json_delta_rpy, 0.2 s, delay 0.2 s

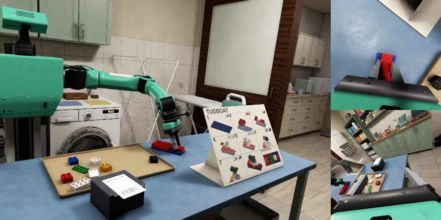R 569 -210 227, 83 48 -27, 39 -86 -33, 110. L 610 561 34, 32 15 -93, 43 -90 0, 31. Base. Camera 1438 -189 431, -77 61 -20, 61 79 8

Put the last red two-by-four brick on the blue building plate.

{"right": {"position": {"x": 0.9, "y": 0.9, "z": -0.4}}, "left": {"position": {"x": 0.5, "y": 0.8, "z": 7.2}, "grip": 0.00}}
